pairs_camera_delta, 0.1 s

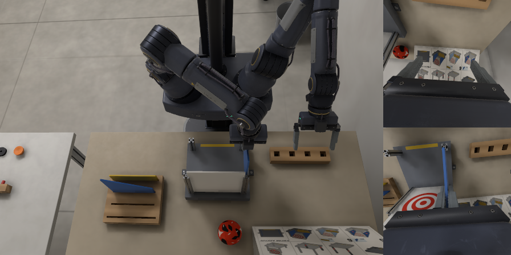R 181 64 1038, 9 45 89, 99 0 -10, 4. L 415 63 1059, 6 89 46, 99 -1 -10, 110. Base. Camera 2072, -9 -46 -89

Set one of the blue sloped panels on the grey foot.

R: position x=+3 y=+11 z=+23 rotation rx=+0.0 ry=+0.1 rz=+0.0 grip=-4 | base forward=+0 left=+0 turn_left=+0.0
